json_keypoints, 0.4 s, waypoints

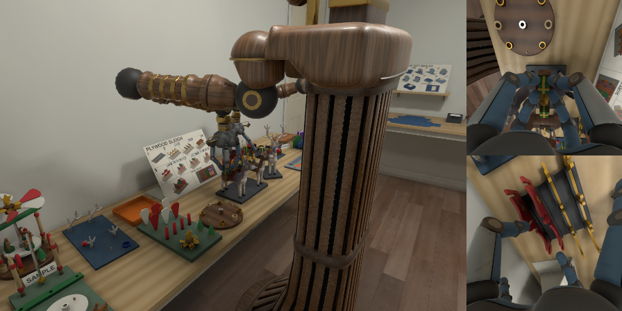R 693 -415 115, 13 1 -99, -43 90 -5, 86, tips 0 -53 179, 146 0 157, 0 52 179, -146 0 157. L 420 -17 189, -4 1 -100, 71 70 -2, 29, tips 0 23 179, 25 -1 179, 0 -26 179, -24 0 179. Base. Camera -368 931 711, 58 -74 -35, -79 -61 -2
{"right": {"points": [677.1, -415.6, 234.0, 715.9, -462.3, 117.7, 670.4, -366.8, 112.4], "thumb": [0.0, -53.1, 178.8], "index": [146.2, 0.0, 157.1], "middle": [0.0, 52.4, 178.8], "ring": [-146.1, 0.0, 157.2]}, "left": {"points": [424.4, -17.6, 309.2, 437.4, 0.7, 188.7, 402.2, -33.8, 189.8], "thumb": [0.0, 22.7, 179.2], "index": [24.9, -0.8, 178.6], "middle": [0.1, -26.2, 178.9], "ring": [-24.1, 0.1, 179.0]}, "base": [0.0, 0.0, 0.000]}

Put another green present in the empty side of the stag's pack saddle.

{"right": {"points": [677.2, -415.3, 234.0, 716.1, -462.5, 117.8, 670.3, -366.4, 112.4], "index": [146.2, 0.0, 157.0], "middle": [0.0, 52.8, 178.9], "ring": [-146.2, 0.0, 157.0]}, "left": {"points": [424.2, -18.3, 298.5, 432.1, -5.2, 178.2, 407.4, -29.4, 179.0], "thumb": [0.0, 16.2, 176.1], "index": [17.4, -0.5, 174.9], "middle": [0.1, -17.8, 174.6], "ring": [-15.7, -0.5, 174.5]}, "base": [-0.1, 0.0, 0.000]}
